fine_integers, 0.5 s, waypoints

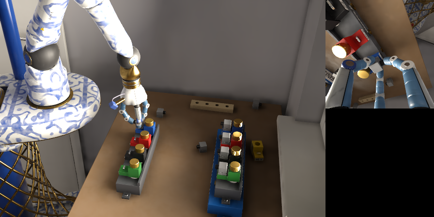R 354 -89 907, 7 -2 -100, -16 99 -3, 23, tips 0 -21 146, 15 9 145, -17 11 146. Base. Camera 301 -1218 1758, 10 81 -58, 99 -13 0
35393,-8947,90738,-2416,30663,-353,2329,0,-2085,14592,1508,946,14528,-1713,1088,14613,0,0,0

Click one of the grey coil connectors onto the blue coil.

35400,-8974,90539,-2409,30692,-330,828,0,-477,13791,-43,46,13682,233,-362,13417,-2,6,1
